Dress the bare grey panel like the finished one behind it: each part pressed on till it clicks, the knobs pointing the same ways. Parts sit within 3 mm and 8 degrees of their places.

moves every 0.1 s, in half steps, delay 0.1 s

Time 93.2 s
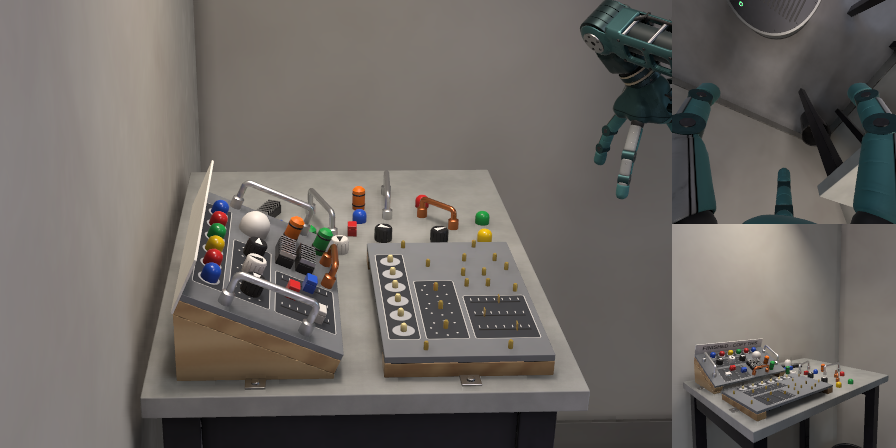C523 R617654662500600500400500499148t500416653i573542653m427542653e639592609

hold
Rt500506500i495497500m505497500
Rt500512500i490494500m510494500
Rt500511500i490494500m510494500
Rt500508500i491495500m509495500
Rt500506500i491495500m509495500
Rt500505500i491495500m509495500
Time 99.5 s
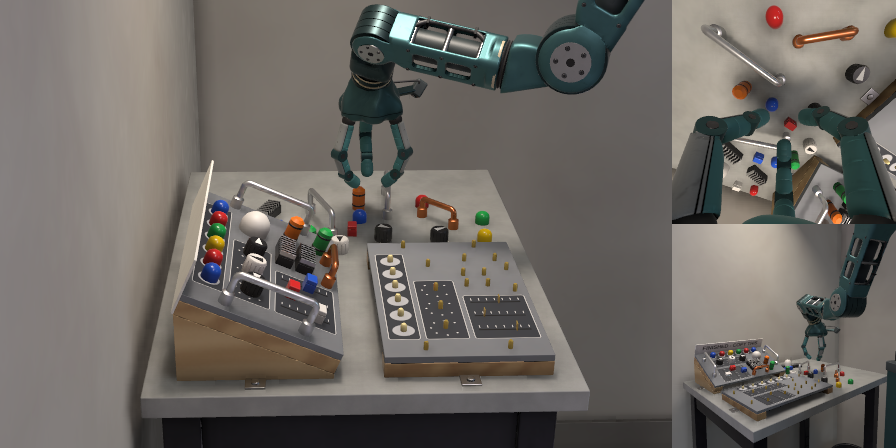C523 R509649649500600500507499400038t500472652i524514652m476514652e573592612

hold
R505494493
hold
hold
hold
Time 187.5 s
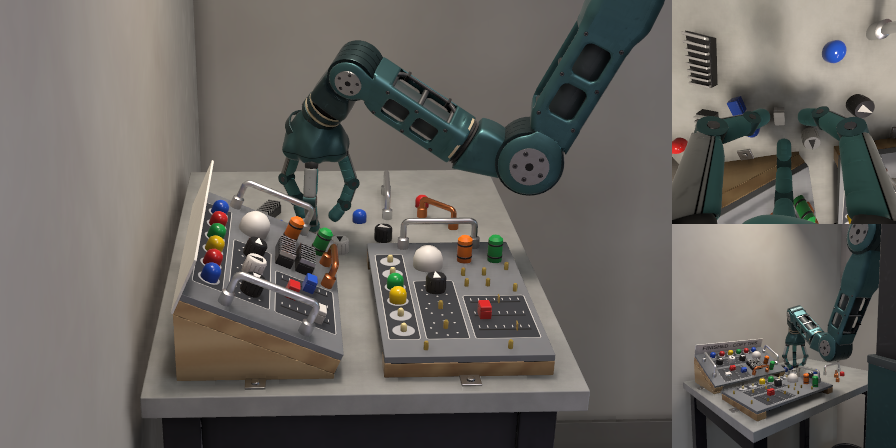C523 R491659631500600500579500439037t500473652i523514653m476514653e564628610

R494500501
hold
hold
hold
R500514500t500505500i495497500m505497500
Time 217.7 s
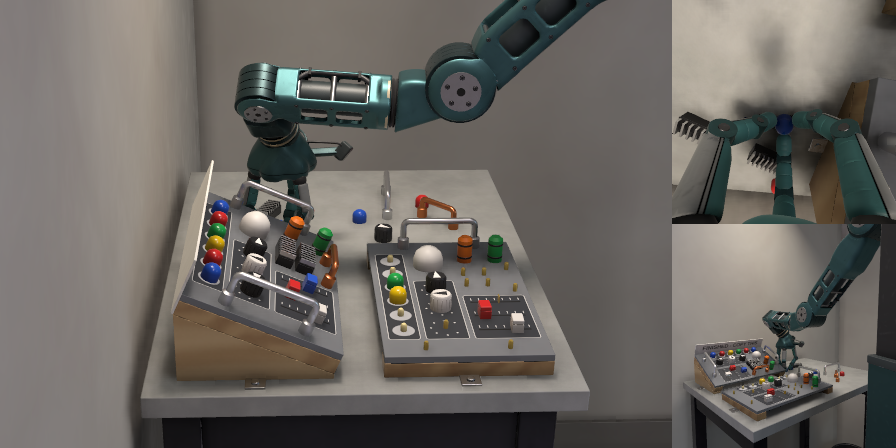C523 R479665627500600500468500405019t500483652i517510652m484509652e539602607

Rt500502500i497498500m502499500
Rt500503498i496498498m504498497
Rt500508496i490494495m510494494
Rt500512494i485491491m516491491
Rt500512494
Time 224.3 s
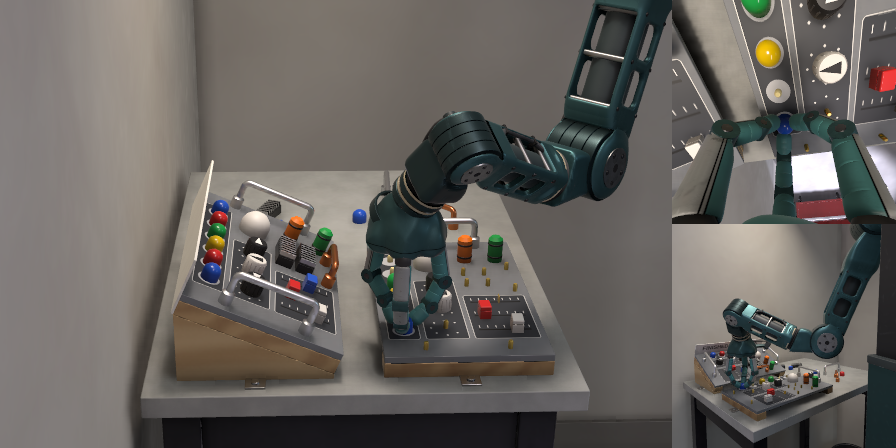C523 R519658548499600500578500438013t500486651i514508651m487507651e577620583

R495462538t500499499i501501499
R493466569t500497500i503501500m498501499
R488472592500504500500t500491501i508505502m492505501
R486478603500514500500t500485501i513507502m487508501
R485484601502526500500t500481501i516509501m484509501
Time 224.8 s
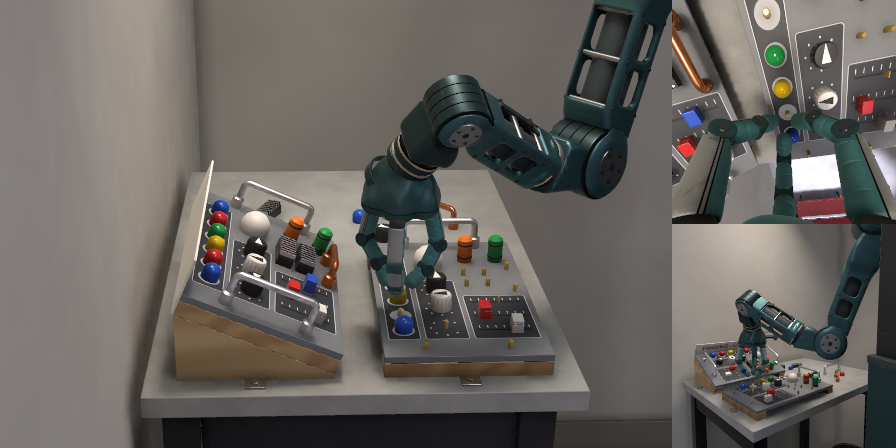C523 R517649564499600499577500436025t500479651i519511651m482510651e578622590

R485486601502532500500t500481501i517510501m483510501
R483484601502532500500t500486501i513507501m486508501
R484484603502534500500t500492500i507504500
R482484604500534500500
R475484599500532500500
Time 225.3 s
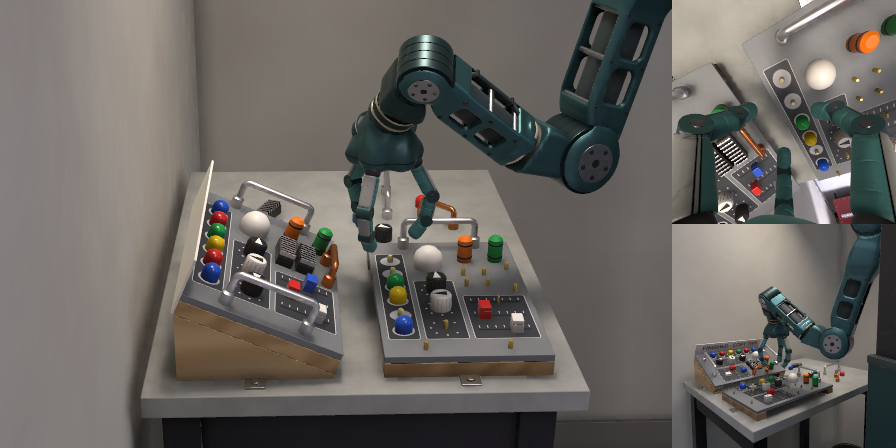C523 R513645592499600499554500416071t500456653i538522652m462522653e576622597

R466484596502530500500
R452486589502528500500
R439490582502524500500
R428508569502518500500
R421528556502512500500
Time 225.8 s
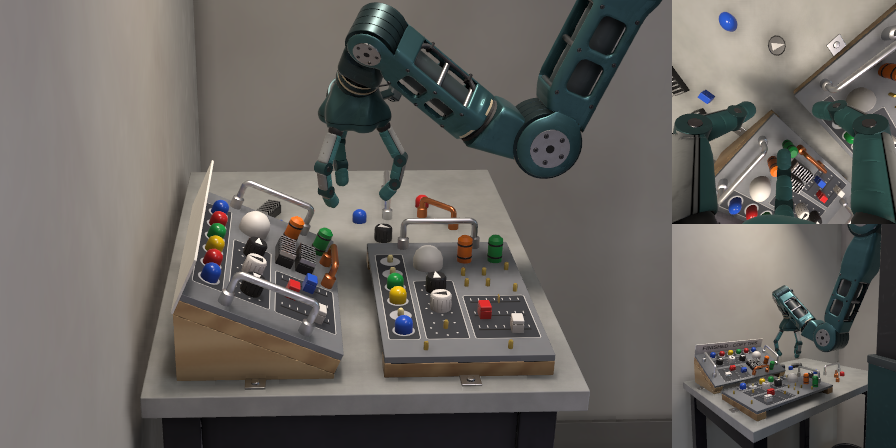C523 R501642617500600499531499405072t500456652i538522652m461522653e561617603

R415538543
R409540532500504502500
R406542521500512502500
R408542510502518502500
R425540505502514502500
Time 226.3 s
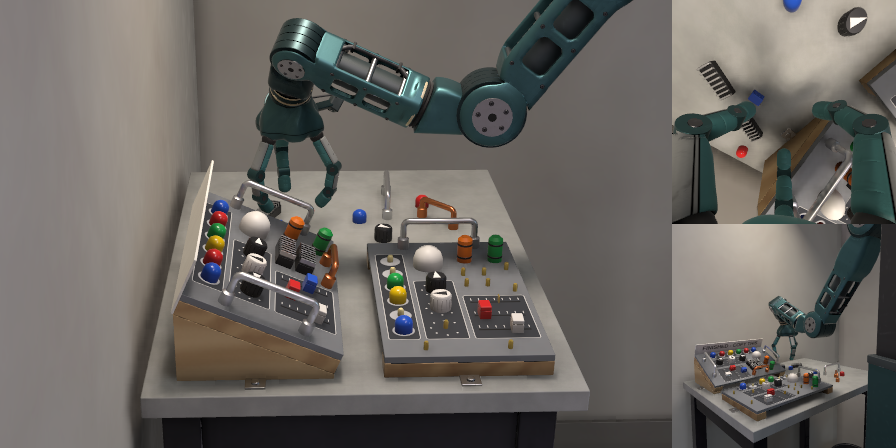C523 R477652627501600499521499402072t500456652i538522652m461522653e543605607

R451534502500508502500
R477522498500504502500
R493510497
R500504498500500502500
hold
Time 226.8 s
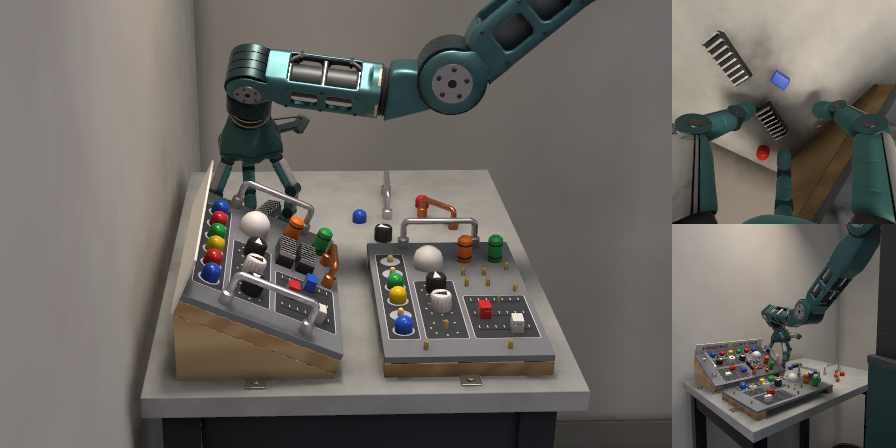C523 R468658628501600500515500401072t500456652i538522652m461522653e536599607

hold
hold
R500512498t500505500i496498500m505497499
R500524498
R500526500t500505500i496498500m505497500
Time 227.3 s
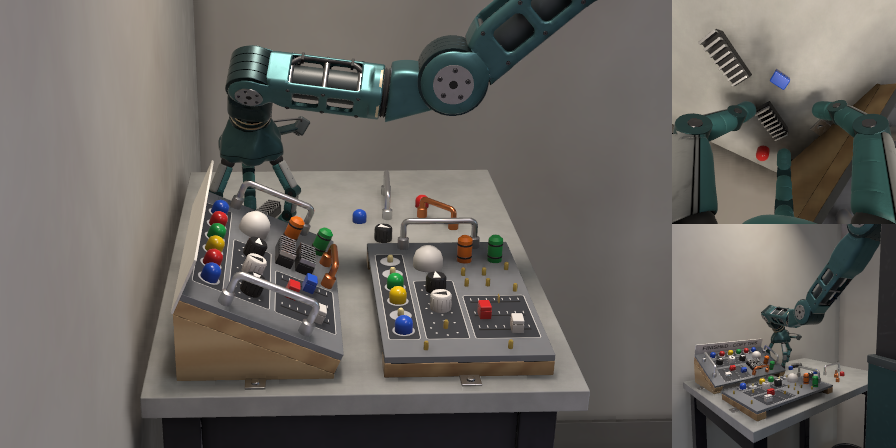C523 R468660628500600500515500401067t500458652i537521652m464521652e536599607

R500520500t500505500i496498500m504498500
R500510500t500505500i496498500m504498500
Rt500501500i499499500m501500500
Rt500505498i494496498m507496498
Rt500506498i493496498m509495498
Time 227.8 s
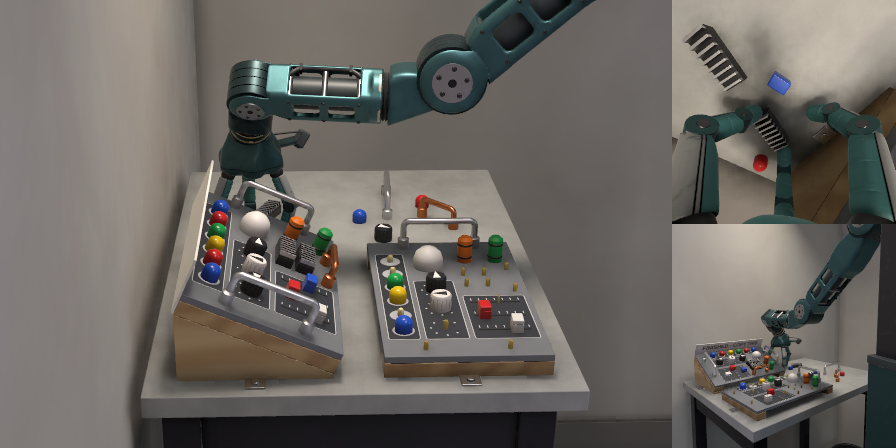C523 R468664628500600500515500401058t500463652i532519652m467519652e536599607

R500502500t500506499
Rt500506499i496498499m508495498
Rt500507499i497498500m509495498
Rt500508498i496498499m510494497
Rt500509498i496498499m511494497
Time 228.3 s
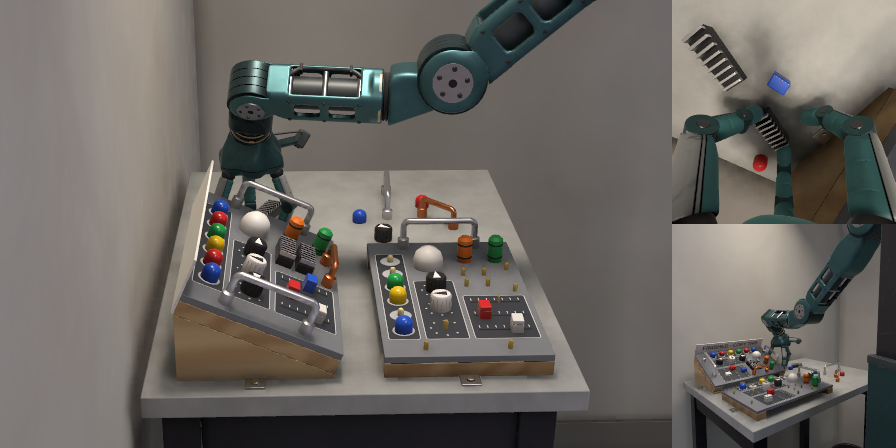C523 R468664628500600500515500401049t500464652i524514650m469518652e536599607

R500492500t500510497i496498498m512493496e502492500
R500476500i497498499m513492496e502476500
R500460500t500507498i501501500m510494497e500464500
R500450500t500505499i505503502m507496498e502460500
R502452500t500503499i507504502m505497499e502460500
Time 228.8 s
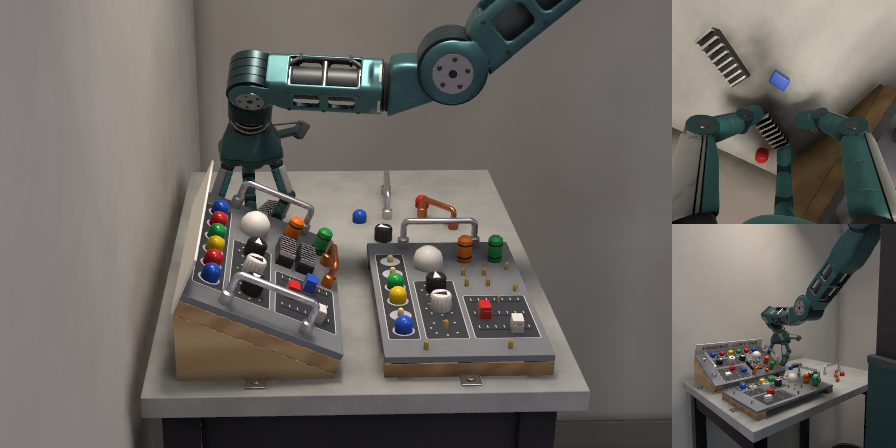C523 R468657628500600500515500401047t500465652i521512649m469518652e536593607

R500454500e502458500
R500460500t500503499i503502501m504498499e500458500
R498460500t500506499i499500500m507496498e500458500
R500468500t500510497i494496498m512493496e500460500
R500480500t500512497i491495497m515491495e500468500
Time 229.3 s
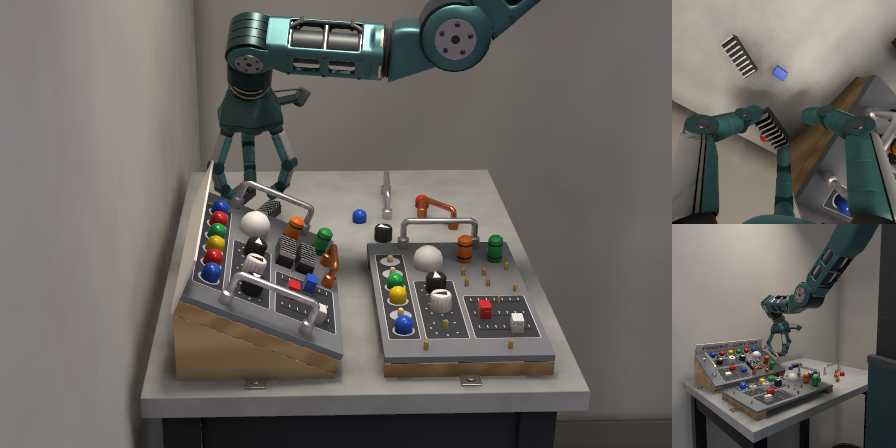C523 R468647628500600500515500401052t500464652i527516651m469518652e536584607

Rt500511497m514492496e500484500
Rt500508498i499500500m511494497
Rt500506499i505503502m508496498
Rt500504499i507504502m506497498
Rt500503499i507504502m504498499
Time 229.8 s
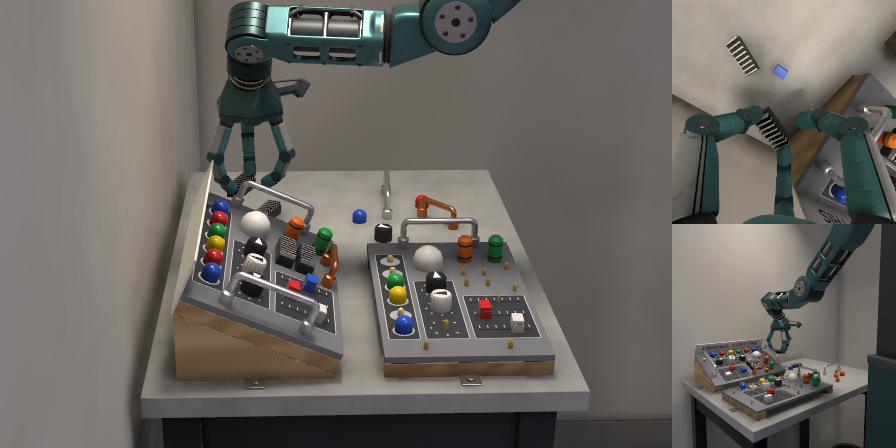C523 R468644628500600500515500401048t500464652i522513650m470518652e536579607

R518500498500502500500t500503499m503498499
R546498497500504500500t500504499
R574496491500504500500t500508498i497498499m508495497
R595492487500506500500t500511497i492495497m513492496
R606494481500506500500t500511497i491495497m514492496
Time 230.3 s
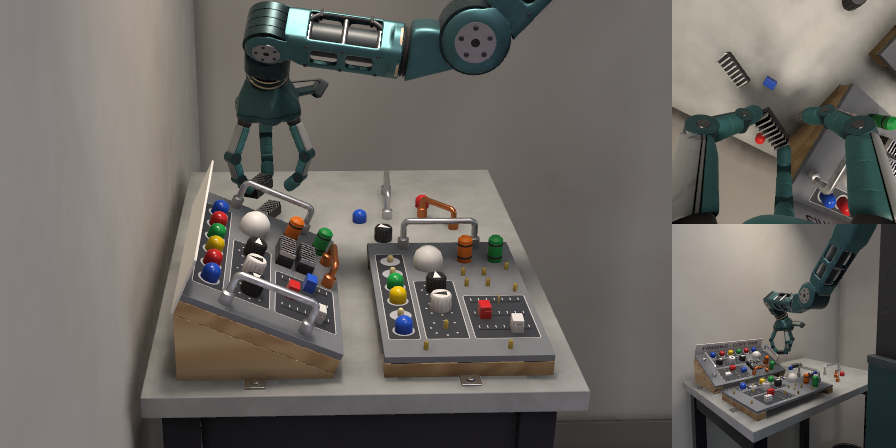C523 R479644626500600500512500401050t500464652i526515650m469518652e551591606

R607494475t500510497i496497499m513492496
R604494467t500508498i502501501m509494497
R600494460500498498500t500505499i505503502m507496498
R597494452500494498500t500504499i507504502m505497499
R593494447500492498500t500503499i506504502m503498499
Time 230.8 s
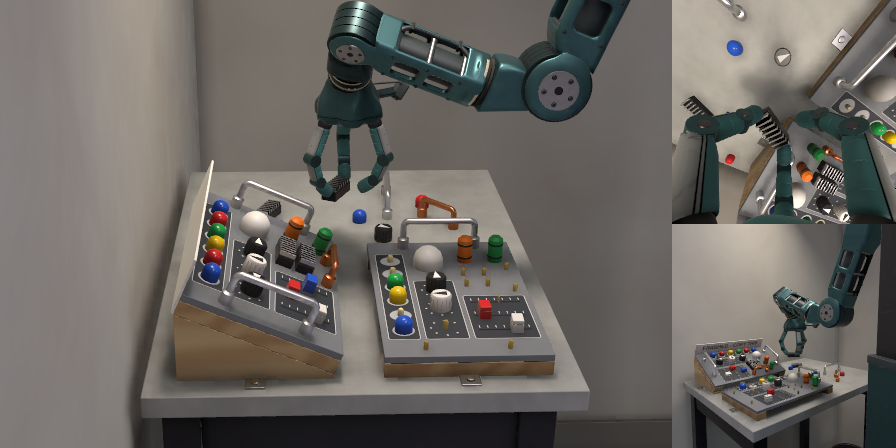C523 R508642618499600500512500401048t500464652i523513650m470518652e576603603

R590496439500486498500t500503499i505503501m502498499
R586498432500482498500t500504499i502501500m504497499
R579506427500476498500t500507499i496498499m509494498
R573518424500472500500t500511497i490494497m514491495
R569530425498468500500t500513496i489494496m516490494
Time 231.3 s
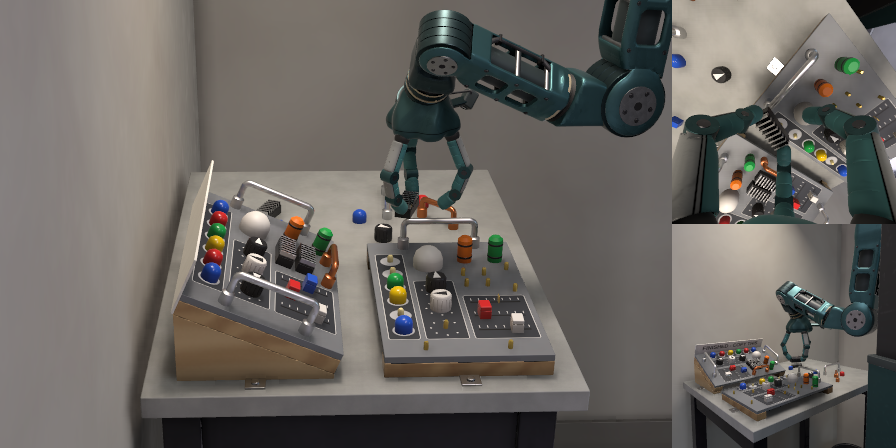C523 R529641602500600501525501403052t500464652i527516651m469518652e593605603

R567536426498464498500t500510497i495497499m512492496
R555536438498468498500t500507498i503502501m509495497
R540534455498476498500t500505499i507504503m506496499
R521528473498486498500t500504499i508504502m504497499
R506516489t500503499i506504502m503498499
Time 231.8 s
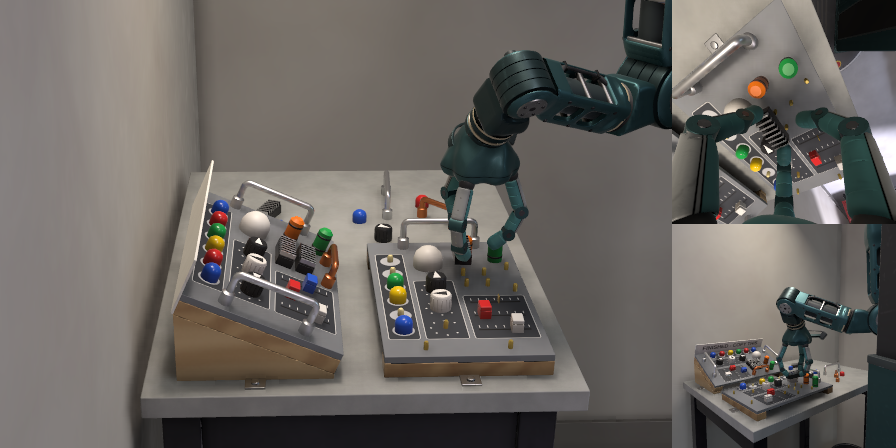C523 R546651584500600500553500415049t500464652i523513650m469518652e605605610

R500508498500498500500t500502499i505503501m503498499
Ri503501501m504497499
Rt500506499i497498499m508495498
Rt500511497i491495497m513492496
Rt500514496i488493495m516490494
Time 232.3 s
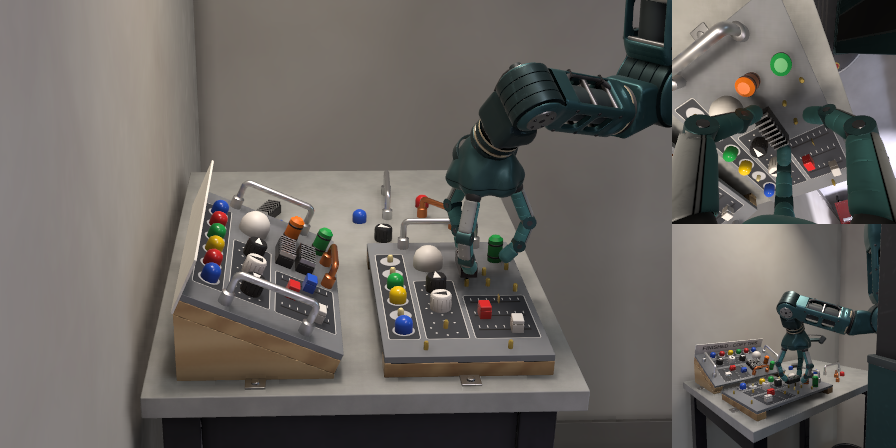C523 R546652583500600500554500416051t500464652i527515651m469518652e605605611

R500500498500500498500t500511497i493496498m514491495
R498504498499500496500t500508498i501501501m510494497
R498506498t500505499i506504503m507495498
R500508498t500504499i508504502m505496498
R500510500t500503499i507504502m503497499
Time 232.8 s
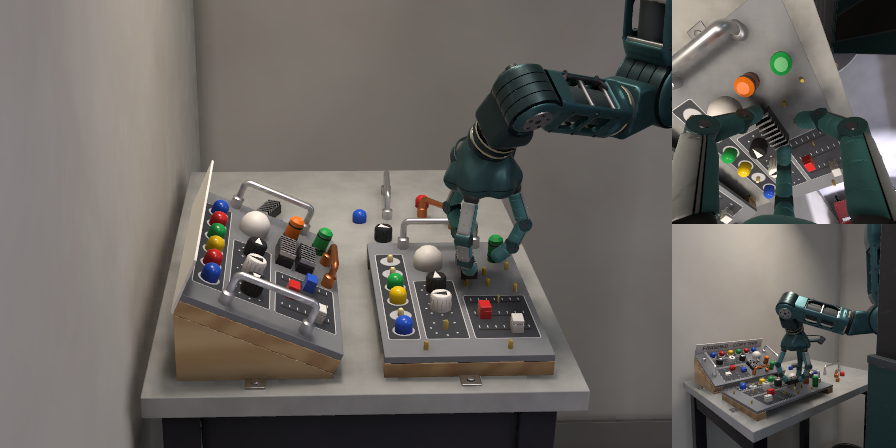C523 R546653583502600500554499416048t500464652i522513650m470518652e604605610

R500514500t500503499i505503501m502498499
R500512500m503497499
R500506500t500507498i497498499m508495498
Rt500510497i492495497m513492496
Rt500512497i490494497m515490495
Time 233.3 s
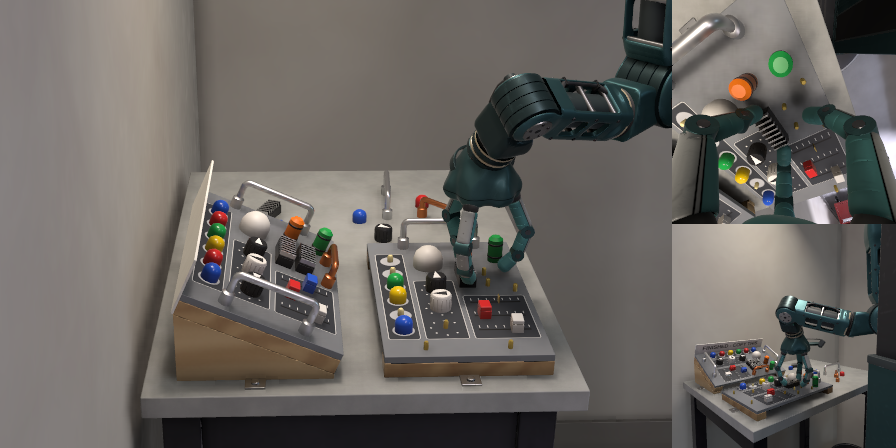C523 R546656583502600500554499416051t500464652i526515651m469518652e605605610

Rt500511497i494496498m513492495
Rt500505499i501500500m506496498
Rt500499500i506503502m499500500
Rt500499500i506504502m499501500
Rt500498500i505503501m499501500
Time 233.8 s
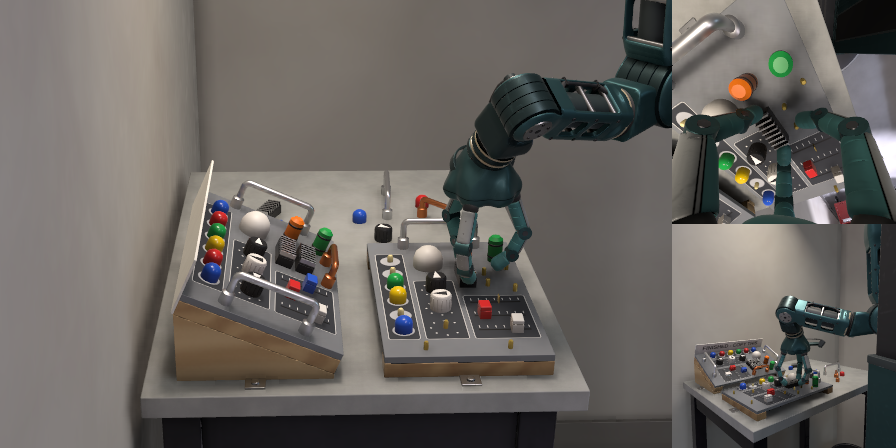C523 R546656583502600500554499416049t500463652i523513650m468518652e605605610

Rt500498500i504502500m498501500
Rt500497500i504502500m497502500
Rt500494500i509505501m495503500
Rt500496500i509505502
Rt500497500i508505502
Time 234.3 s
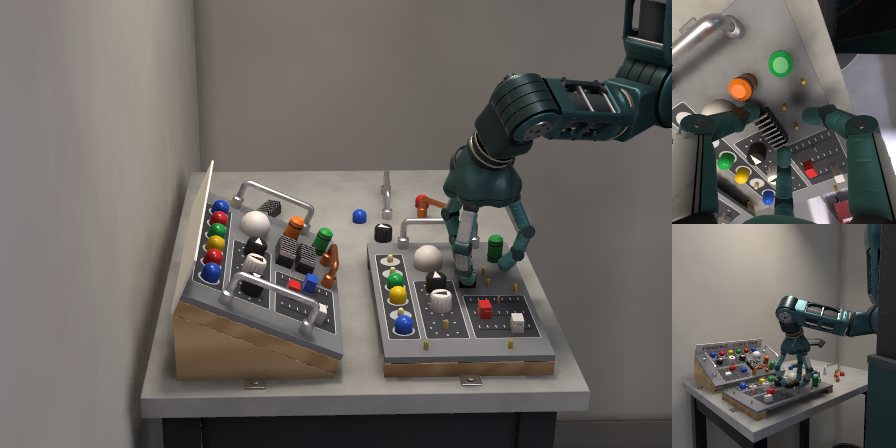C523 R546656583502600500554499416063t500458652i531518651m464521652e605605610

hold
hold
hold
R500488500
R500478500
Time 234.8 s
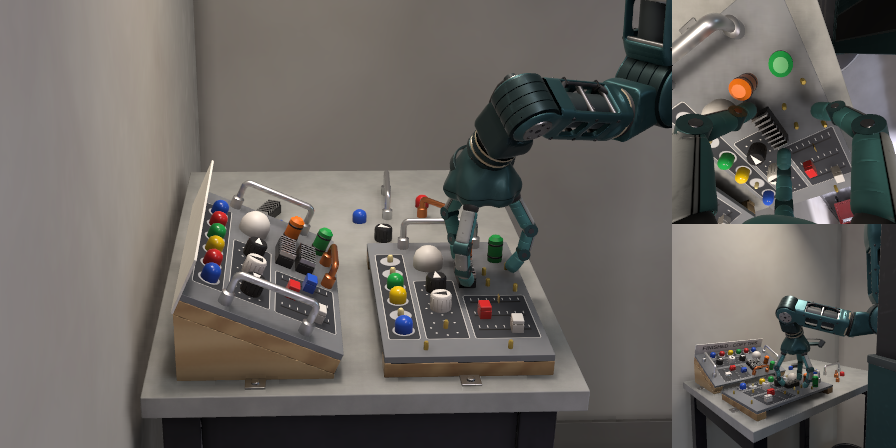C523 R546656583502600500554499416069t500456652i537521652m463522652e605605610

R500484500
R500494500
hold
hold
R498500500t500502500i498499500m502499500
R498498500t500505500i496498500m504498500
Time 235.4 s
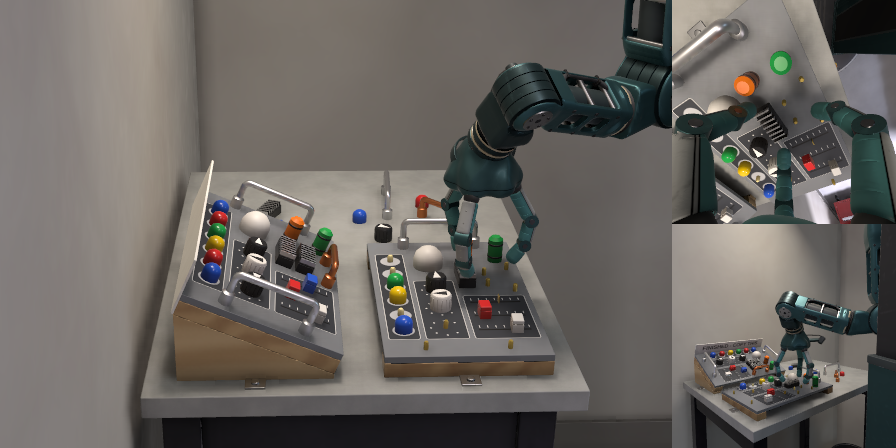C523 R546653583501600500554499416069t500457652i537521652m463521652e604605610

R498498498
R496500499t500505500i496498500m504498500
Rt500505500i496498500m504498500
R496500501t500505500i496498500m504498500
Rt500505500i496498500m504498500
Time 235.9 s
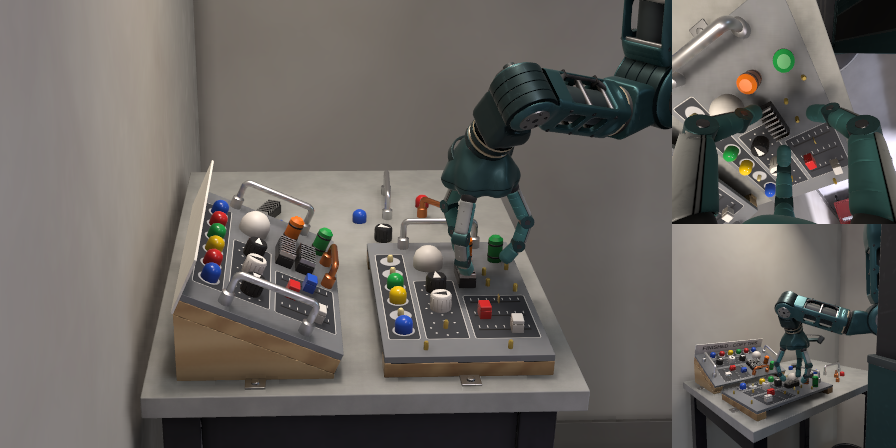C523 R545652583502600500554499416056t500464652i532518652m468518652e604605609

R496500499t500504500i496498500m504498500
Rt500504500i496498500m504498500
R498500500t500504500i496498500m504498500
R498500500500500502500t500504500i496498500m504498500
R496500501t500504500i496498500m504498500
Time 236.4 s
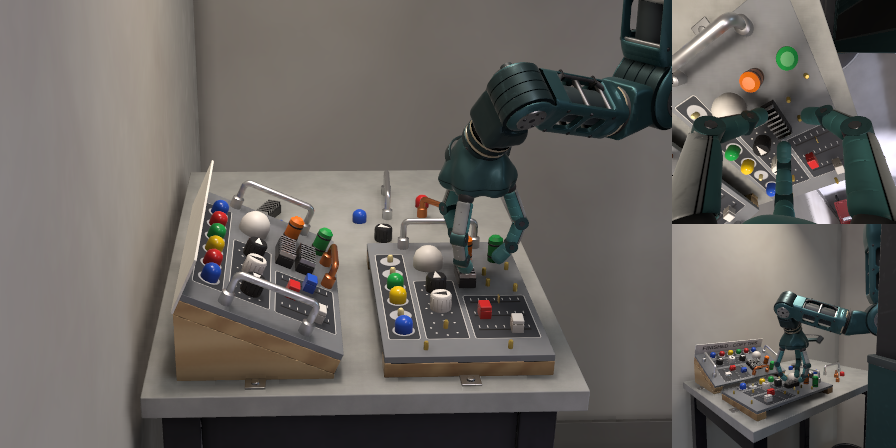C523 R544652583501600500554499416041t500472652i525515652m474515652e603605609

R496500501t500504500i496498500m504498500
R496500499t500504500i496498500m504498500
Rt500504500i496498500m504498500
R498500498t500504500i496498500m504498500
R496500501t500504500i496498500m504498500
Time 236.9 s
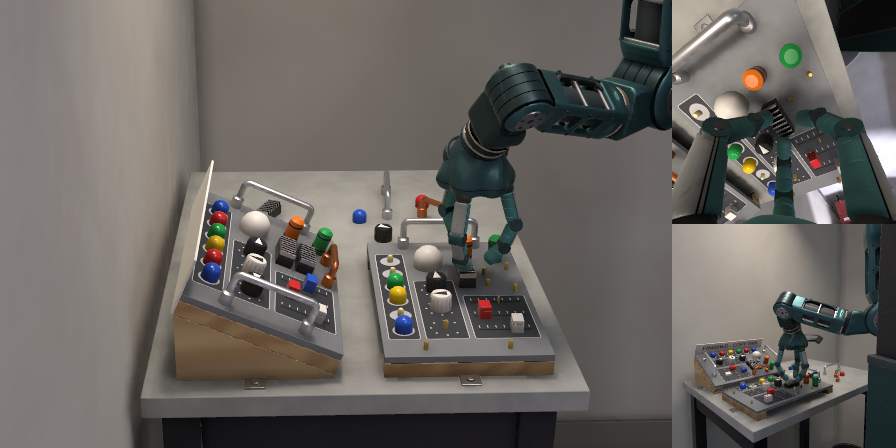C523 R543653582501600500554500416028t500478652i520511652m480512652e603605609

R496500501t500504500i496498500m504498500
R496500499t500504500i496498500m504498500
Rt500504500i496498500m504498500
R496500501t500504500i496498500m504498500
R496500501t500504500i496498500m504498500
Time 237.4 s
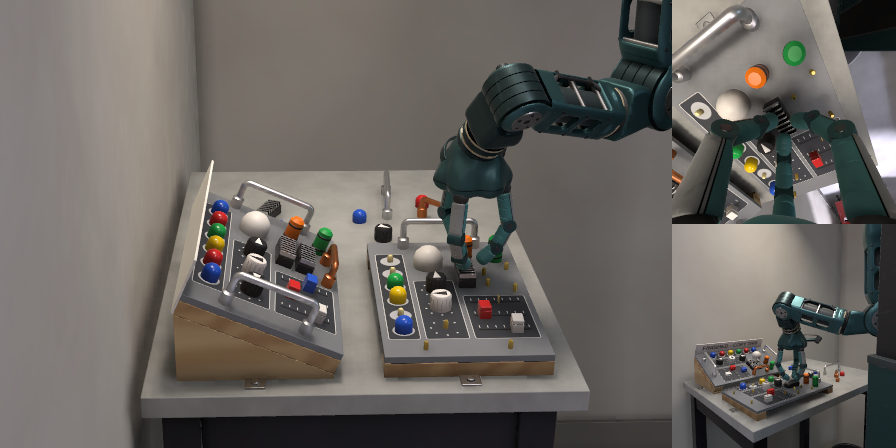C523 R542653582501600500554500416015t500485652i514508652m486508652e602605608

Rt500504500i496498500m504498500
R498502498t500504500i496497500m504498500
R498506500t500504500i496497500m504498500
R498512500t500504500i495497500m504497500
R500520500t500504500i495497500m505497500
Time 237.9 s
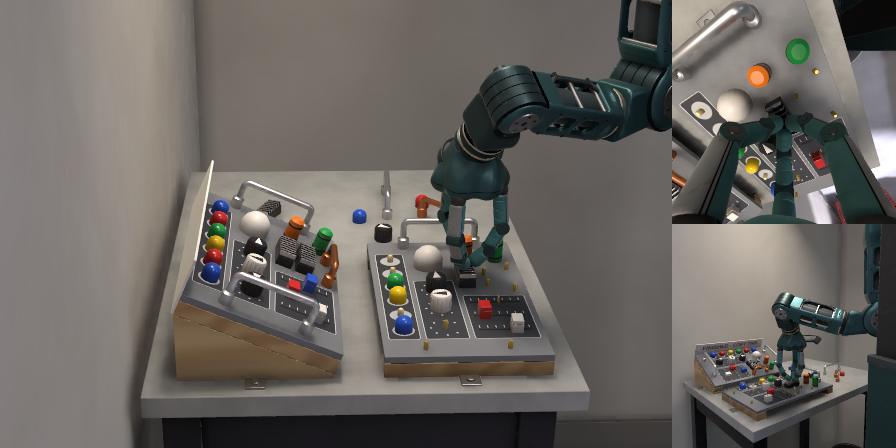C523 R541653582501600500554500416004t500490652i509505652m491505652e602605608

R500528500t500504500
R500530500500500500500t500501499i498499499m502499499
Rt500517489i478487484m522487484
Rt500532476i462478463m538478463
Rt500532476i463479462m538478462
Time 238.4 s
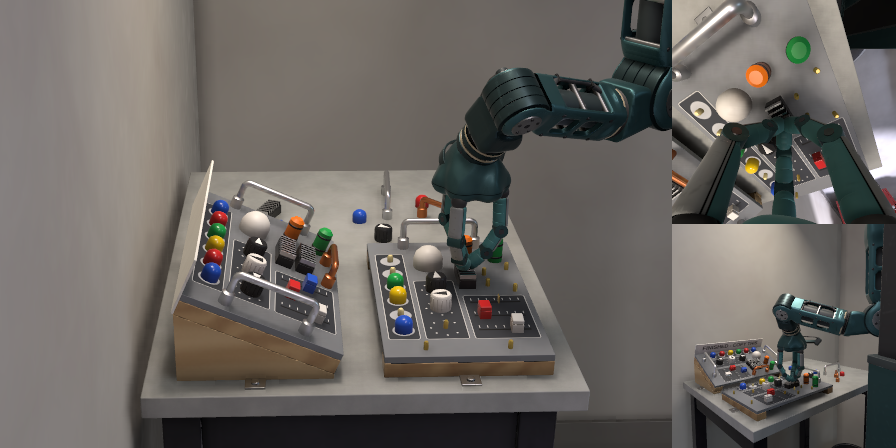C523 R541654582499600499554500416000t500494651i506503651m494504651e602605608

R503522504t500529479i465480465m536479465
R503506504t500519487i475485478m525485478
R499486506t500497498i498499495m502499495
R492472520500506498500t500481501i516509501m484509501
R481466538500514500500t500480502i518510502m483510502
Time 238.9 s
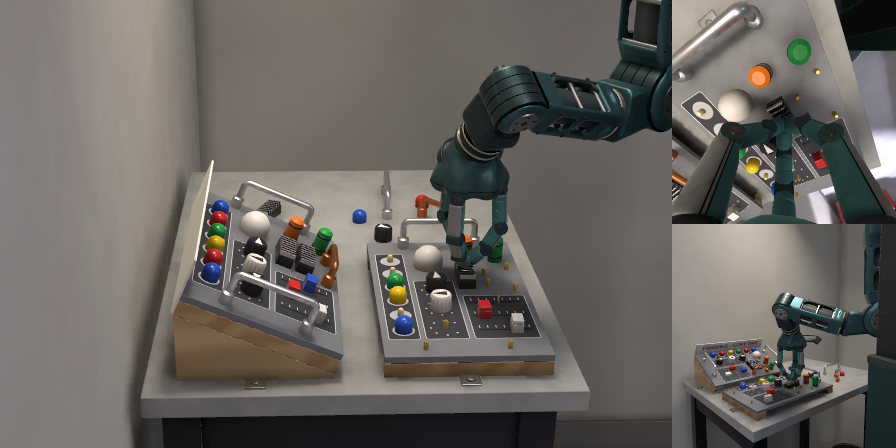C523 R540651584500600500552500415004t500488650i508505649m492505649e602605608

R469468561500520500500
R460470577500522500500
R456476584500522502500
R452484587502522502500
R452496589502520500500
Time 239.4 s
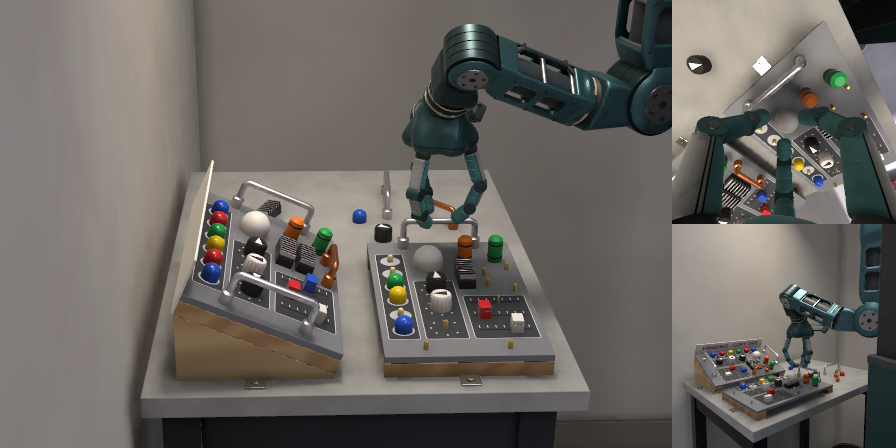C523 R532645602500600499536499407037t500473652i523513652m477513652e599605605

R452506589502516500500
R452518589502514502500
R454526587502512502500
R454530587502510500500
R454530585502506500500
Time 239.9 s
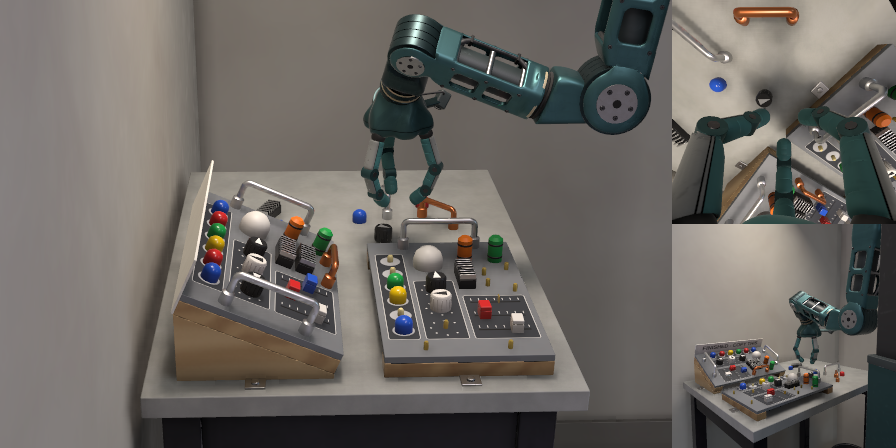C523 R518649628501600499522499402037t500473652i524514652m477513652e586604605

R453530583502504502500
R457530580
R467530562500502502500
R478528541
R488520521
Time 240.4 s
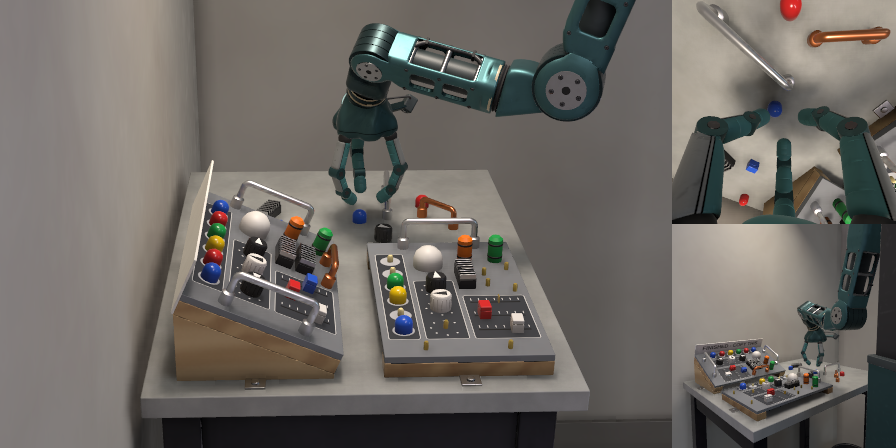C523 R508657647500600499519499402037t500473652i524514652m477513652e575602611

R495510505
R500506498
hold
hold
hold
